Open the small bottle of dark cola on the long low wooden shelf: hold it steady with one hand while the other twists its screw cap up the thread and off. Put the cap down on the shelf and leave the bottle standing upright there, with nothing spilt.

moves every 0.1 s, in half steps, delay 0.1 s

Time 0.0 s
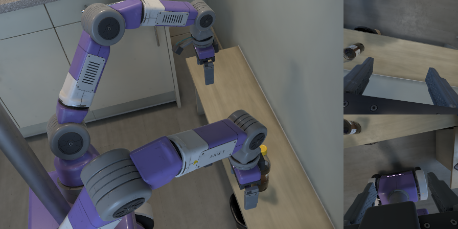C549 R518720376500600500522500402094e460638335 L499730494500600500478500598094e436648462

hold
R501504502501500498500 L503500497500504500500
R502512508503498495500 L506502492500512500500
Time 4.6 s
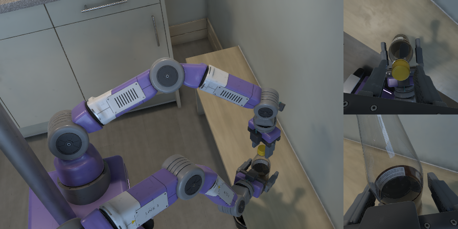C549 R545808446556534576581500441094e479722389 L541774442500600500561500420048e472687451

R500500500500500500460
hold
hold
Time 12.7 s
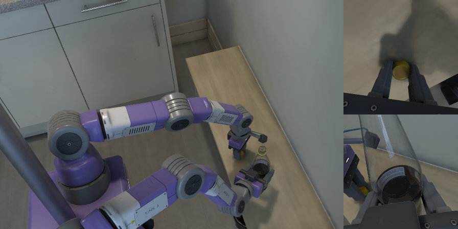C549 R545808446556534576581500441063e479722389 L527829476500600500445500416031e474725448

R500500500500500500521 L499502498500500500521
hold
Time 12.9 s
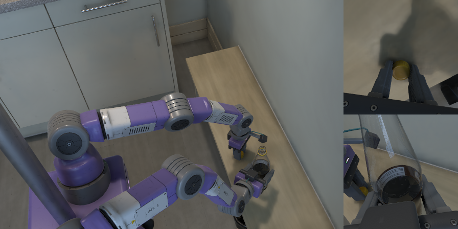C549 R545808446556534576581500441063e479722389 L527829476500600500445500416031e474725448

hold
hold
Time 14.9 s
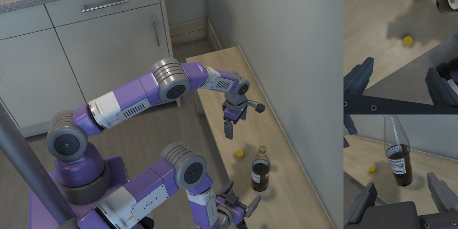C549 R526800420556534576581500441094e481707388 L524794483500600500445500416094e474691450

hold
hold
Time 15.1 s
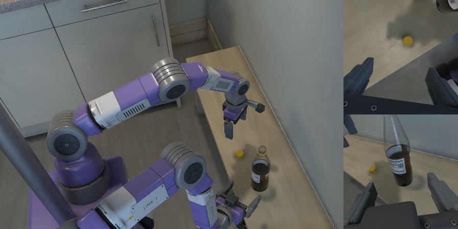C549 R526800420556534576581500441094e481707388 L524794483500600500445500416094e474691449

hold
hold
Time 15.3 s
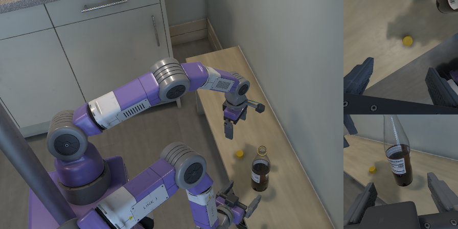C549 R526800420556534576581500441094e481707388 L524794483500600500445500416094e474691449

hold
hold
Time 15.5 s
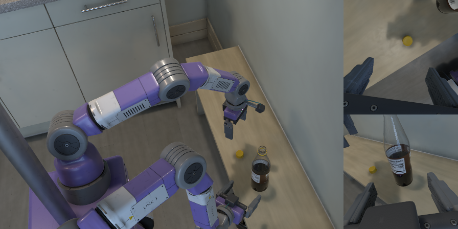C549 R526800420556534576581500441094e481707388 L524794483500600500445500416094e474691449

hold
hold
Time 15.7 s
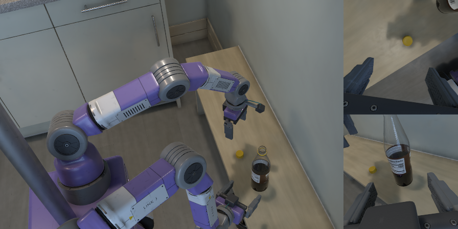C549 R526800420556534576581500441094e481707388 L524794483500600500445500416094e474691449

hold
hold
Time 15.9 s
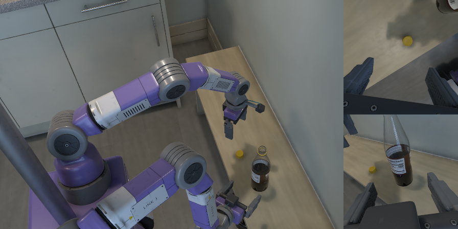C549 R526800420556534576581500441094e481707388 L524794483500600500445500416094e474691449

hold
hold
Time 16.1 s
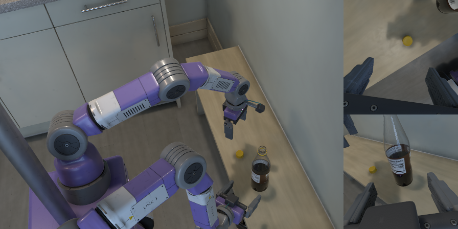C549 R526800420556534576581500441094e481707388 L524794483500600500445500416094e474691449

done
